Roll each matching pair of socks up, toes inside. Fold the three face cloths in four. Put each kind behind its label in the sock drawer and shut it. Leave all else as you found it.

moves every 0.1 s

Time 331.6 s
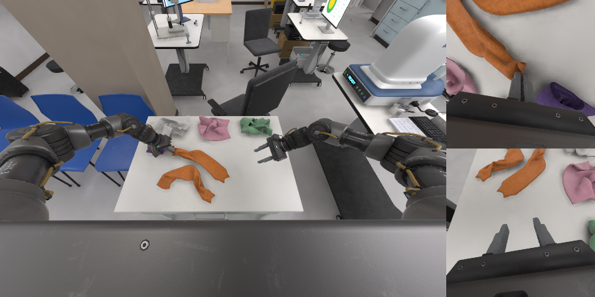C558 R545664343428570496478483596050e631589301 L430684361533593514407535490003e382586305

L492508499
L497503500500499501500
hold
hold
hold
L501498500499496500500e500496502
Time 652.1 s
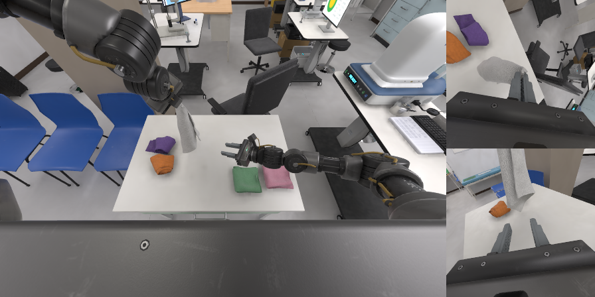C558 R504647343413533538540500592039e621605298 L460594361496580560559453566003e416500315

R503499499500503500500 L505499501492481497500
R503499499500503500500 L505500501492480497500
R502499499500504500500 L504500501492480497500
R502500499500504500500 L504500500491480497500
R502500499500503500500 L504500500491481497500
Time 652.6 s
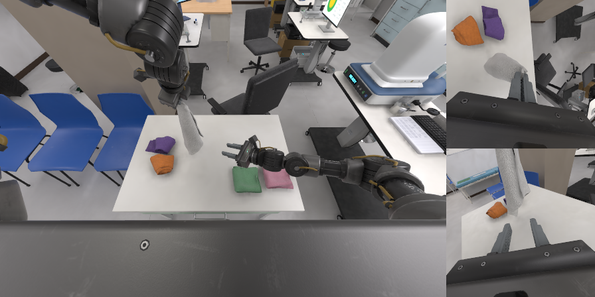C558 R505646343416533543545500589039e622607295 L462594361483587547534461585003e426499317

R503500499500503500500 L505500500492481497500
R502500499500504500500 L504500500492481497500
R502500499500504500500 L504500500492480497500
R502500499500503500500 L504500500494480496500
R503499499500503500500 L505500500496480496500
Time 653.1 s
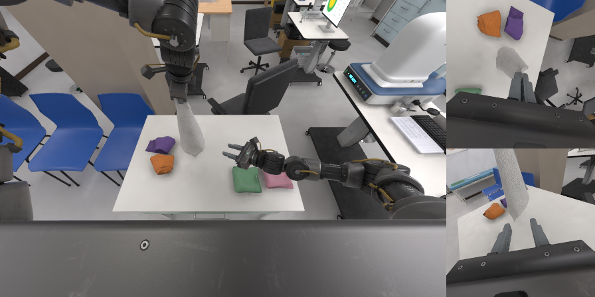C558 R506646342418533548551500586039e622608293 L464594361476594525498473596003e432502319

R503499499500503500500 L504500500497480495500e509501501
R502500499500503500500 L504500501497480495500e510496498
R502500499500503500500 L504499501498480495500e508497499
R502500499500504500500 L505499501498480495500e504503502
R503500499500504500500 L504500500497480494500e500507504
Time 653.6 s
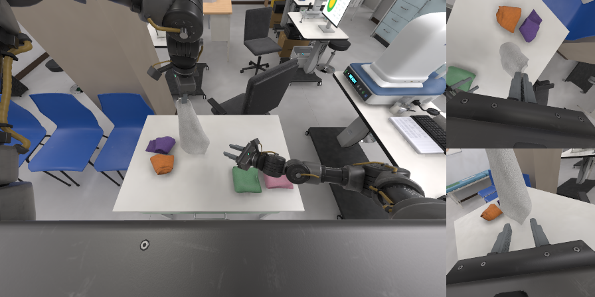C558 R507646342421533552555500583039e623610291 L466594362477597513463479591003e436502320

R502500499500503500500 L504500500497479494500
R502500499500503500500 L504500501497479495500
R502500499501503500500 L504500500497480495500e501504502
R503500499500504500500 L504500500497480495500e501500500
R503499499500504500500 L504499500498479495500e499501501
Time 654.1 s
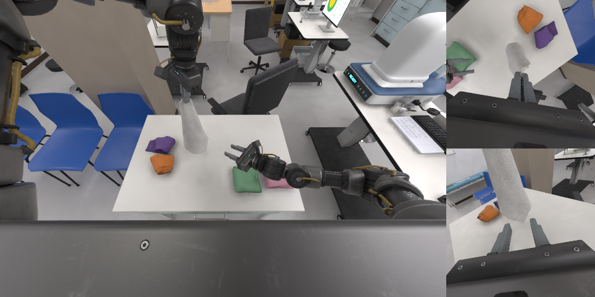C558 R509646341424533557560500580039e623611289 L468594362484599501433489573003e436505321

R502499499500503500500 L505499500499479495500
R502500499500503500500 L504500500499479495500
R502500500500503500500 L504501501499479496500
R502500499500504500500 L504500501499480496500
R503500499500504500500 L504500500500480496500e492504502
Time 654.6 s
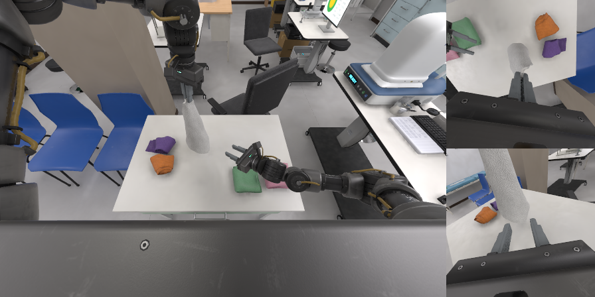C558 R510646341428533561565500576039e623613287 L471594362493600495411496544003e434508323

R503500498500503500500 L504499500500479496500e492500499
R503499499501503500500 L504500500499479495500e493499499
R503500499500503500500 L505500501499479495500e491504501
R502500499500504500500 L505500501499480496500
R502500500500504500500 L504500501499479497500
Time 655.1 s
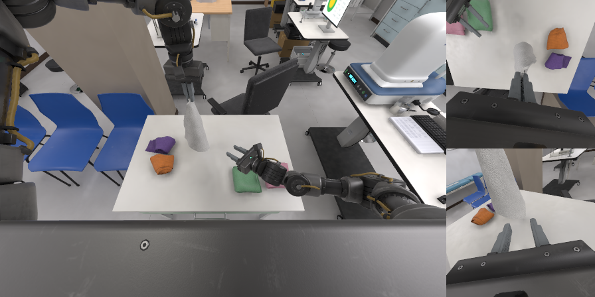C558 R512646341431533565569500573039e622615285 L473594363502600493401503510003e429509323

R502499499500504500500 L504499500500479498500
R503499499500503500500 L504500500500479499500
R503500499500503500500 L505500500500479499500
R503500499500503500500 L505500500500480500500e500498499
L503500500500487500500e502494498
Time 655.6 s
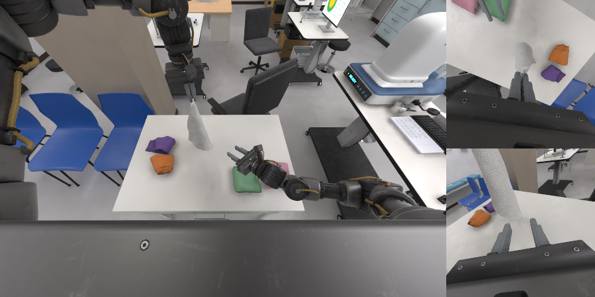C558 R513646340435533569573500569039e621618282 L475594363507600494403505475003e427512324

hold
R500500500 L500499500
hold
hold
hold
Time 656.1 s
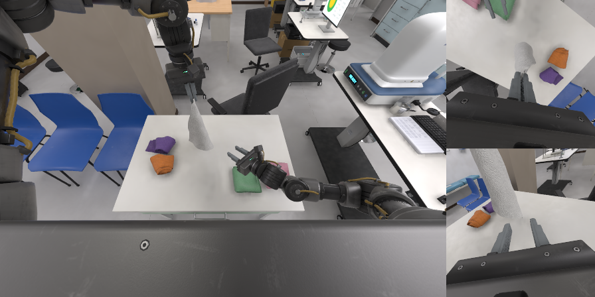C558 R513646340436533569573500568039e621618282 L475594363507600495405505470003e427511323

hold
hold
hold
R501500499500502500500 L502500500500491500500
R502500499500503500500 L504500500499483500500
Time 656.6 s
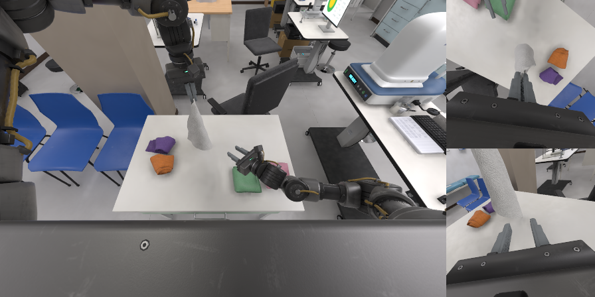C558 R513646340436533570574500568039e621618281 L476594363507600495406505467003e427511323

R502500499500504500500 L505500500499479500500
R503499500501504500500 L504499500500479500500
R503499499500504500500 L505500501500479500500
R503500499500503500500 L504500501499478500500e500500500
R502500499500503500500 L505500500499479499500e501495498
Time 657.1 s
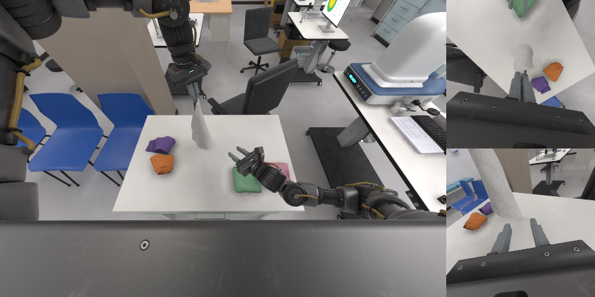C558 R514646340441533573578500563039e619621279 L478594363509600497424505436003e426513324

R503500499500503500500 L505499500499479500500
R503500498500504500500 L505500500499479500500
R504500499500504500500e496504497 L505499501498479500500
R503500499500504500500 L504500501498478499500
R503499500500503500500 L504500501498479499500e501501501
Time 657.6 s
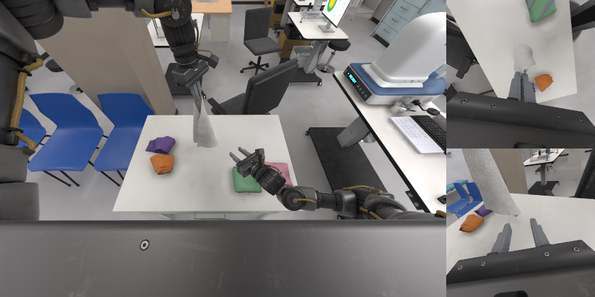C558 R516646340445533577581500558039e618623277 L480594364511599498451503413003e427514325

R502500499500503500500 L504500501498479500500e502497499
R503500499500504500500 L505499500498479500500e503497499
R503500498500504500500 L505499500499478500500
R502499499501504500500 L504500500499479500500
R501499500501503500500 L504500501499479500500
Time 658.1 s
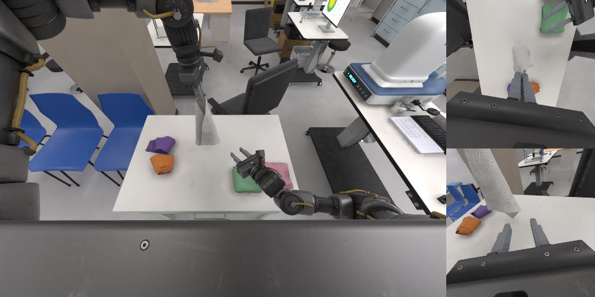C558 R517646339450533580585500553039e615626274 L482594364512599499486501401003e427514325

R500500500500503500500 L504500501498479499500
R500500500500504500500 L505500501498479499500e501499499
R500500500500504500500 L504500500499479499500e501495498
R500500500500504500500 L505499500499479499500
R500499500500503500500 L504499500499479499500
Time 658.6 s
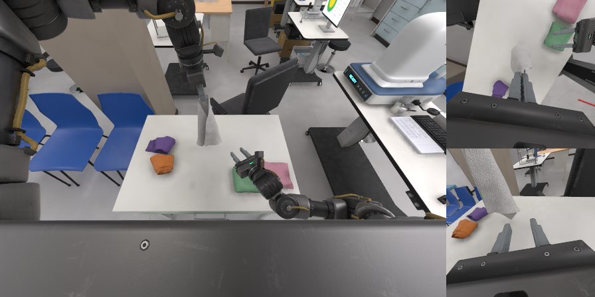C558 R517646339454532583587500549039e612629271 L484594364513599501519499402003e428514325

R500500500500503500500 L504500500499479499500
R500500500500504500500 L504501501499479499500
R500500500500504500500 L505500501499479499500
R500500499500504500500 L505499500499479499500e503499500
R500500500500503500500 L505499500499479499500e504494498
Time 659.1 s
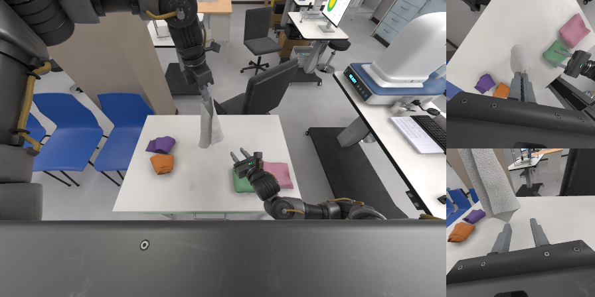C558 R518646339460533585590500543039e607632268 L487594365514599504555496417003e428516326

R499500499500503500500 L505500500499479499500e503496499
R500500500500504500500 L504500501499479499500
R500500500500504500500 L504500501499479499500
R500500500500504500500 L504500501500479499500
R500500500500504500500 L505500500500478499500
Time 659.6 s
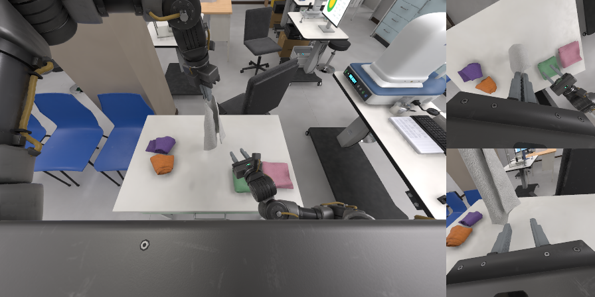C558 R517646339465533588593500537039e602636266 L489594365513599508581494442003e429516326

R500500500500504500500 L505500500500479499500
R500500500500503500500 L506500500499479499500e507497499
R500500500500504499500 L505500501499479499500e509491497
R500500500500504499500 L505499501500479499500
R500499499500503500500 L503499500500483499500
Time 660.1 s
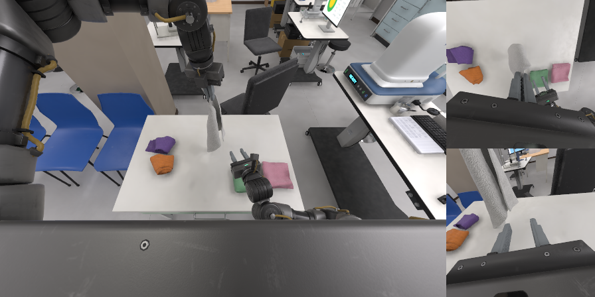C558 R517646339470533590595500532039e596638263 L491594366511599511596492471003e432515326

R500499500501502500500 L503500499500487500500
L501500500500493500500
L501500500500497500500
hold
hold
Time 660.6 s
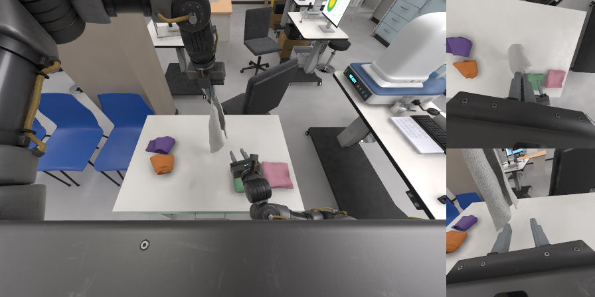C558 R517646339472532590595499530039e595639262 L493594366510599513599491487003e433516326

L500499500
hold
hold
hold
hold
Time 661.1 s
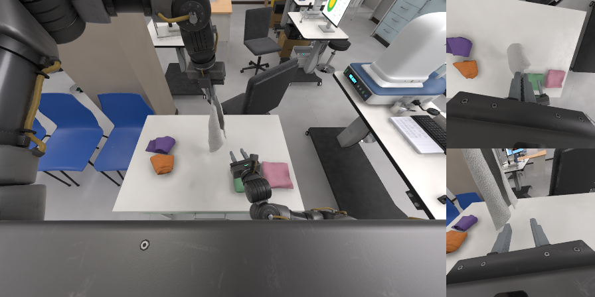C558 R517646339472532590595499530039e595639262 L493594366510599513599491487003e433515326

hold
hold
hold
hold
hold
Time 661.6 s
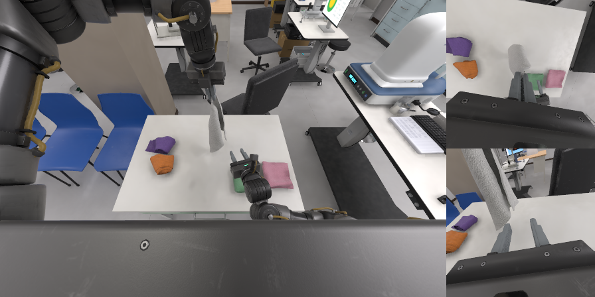C558 R517646339472532590595499530039e595639262 L493594366510599513599491487003e433515326

hold
hold
hold
hold
hold
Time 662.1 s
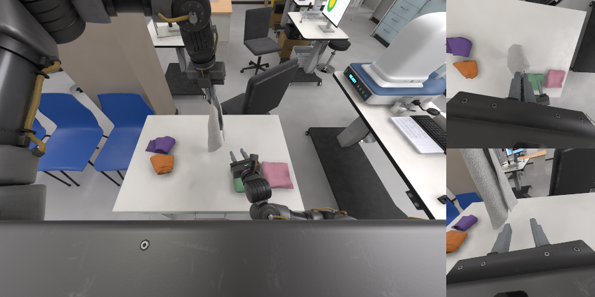C558 R517646339472532590595499530039e595639262 L493594366510599513599491487003e433515326

hold
hold
hold
hold
hold
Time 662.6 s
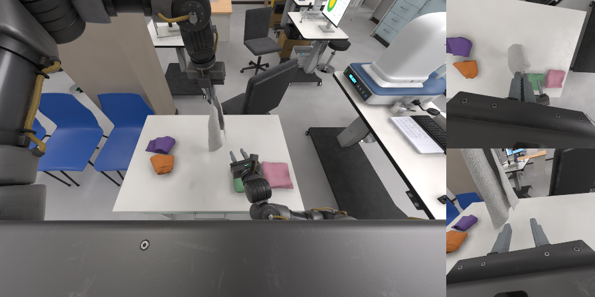C558 R517646339472532590595499530039e595639262 L493594366510599513599491487003e433515326

hold
hold
hold
hold
hold
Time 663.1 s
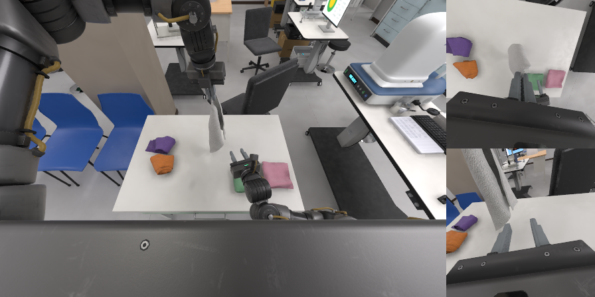C558 R517646339472532590595499530039e595639262 L493594366510599513599491487003e433515326

hold
hold
hold
hold
hold
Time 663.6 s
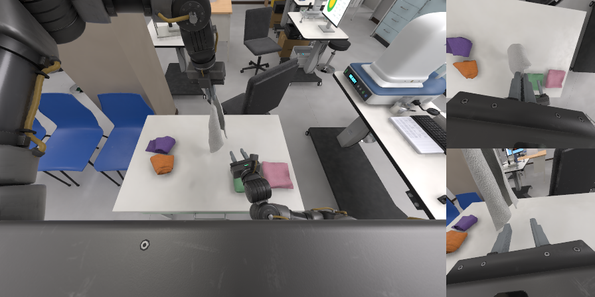C558 R517646339472532590595499530039e595639262 L493594366510599513599491487003e433515326

hold
hold
hold
hold
hold
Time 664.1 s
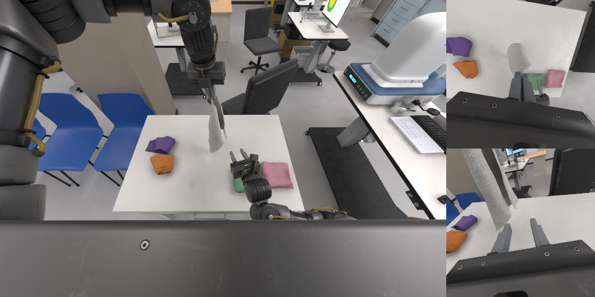C558 R517646339472532590595499530039e595639262 L493594366510599513599491487003e433515326

hold
hold
hold
hold
hold
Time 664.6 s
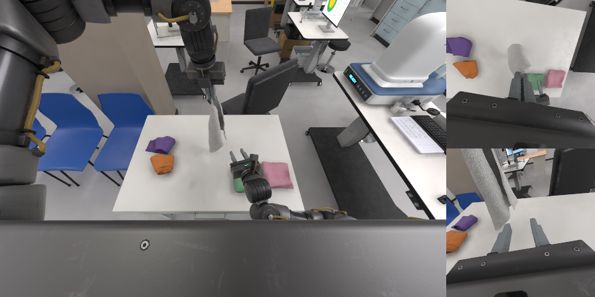C558 R517646339472532590595499530039e595639262 L493594366510599513599491487003e433515326

hold
hold
hold
hold
hold
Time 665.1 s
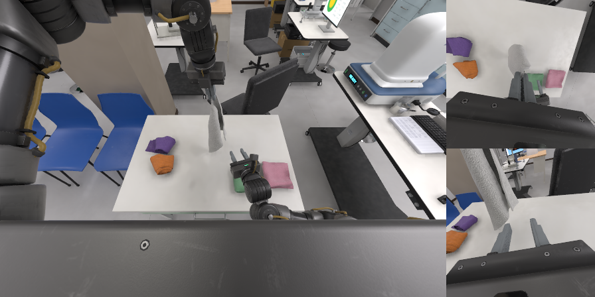C558 R517646339472532590595499530039e595639262 L493594366510599513599491487003e433515326

hold
hold
hold
R497500503500501500500
R495500507500502501500
R491500511500504501500
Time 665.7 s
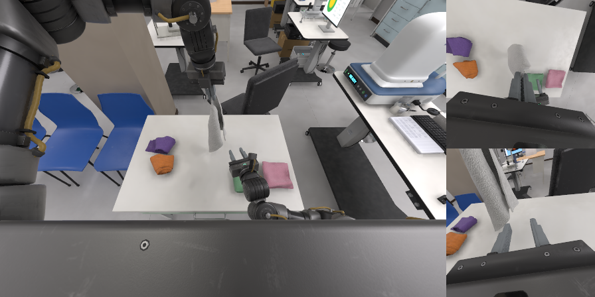C558 R516646341473532591596500528039e593639263 L493594366510599513599491487003e433515326

R489500514501505500500
R487500516501505500500
R488500517501505500500e475501511
R488500517501505501500
R488500516501505501500 L500500500
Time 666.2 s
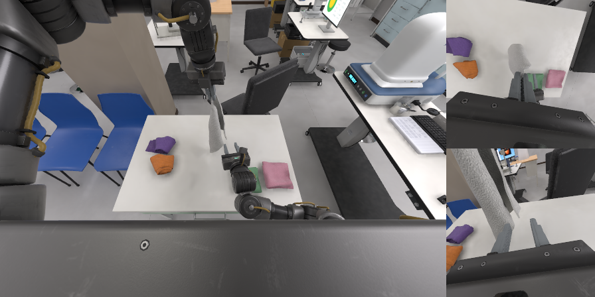C558 R510646349481530594598500519039e581641267 L493594366510599513599491487003e433515326

R490500513501504500500
R493499509501503500500
R497499505500502500500
hold
R500500500
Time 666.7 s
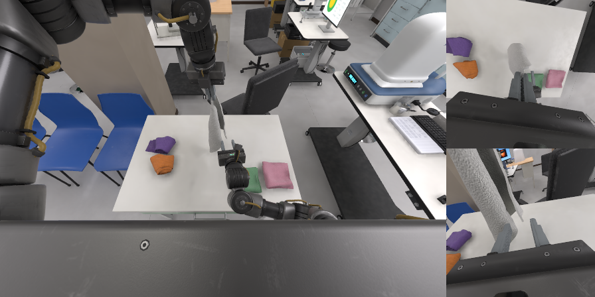C558 R508646352485530594599500515039e574641268 L493594366510599513599491487003e433516326

hold
hold
hold
hold
hold
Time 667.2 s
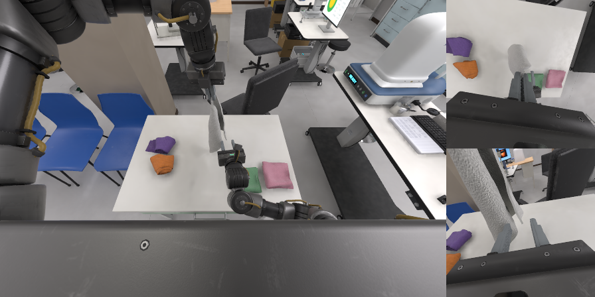C558 R507646352485530594599500516039e574641268 L493594366510599513599491487003e433516326

hold
hold
hold
hold
hold
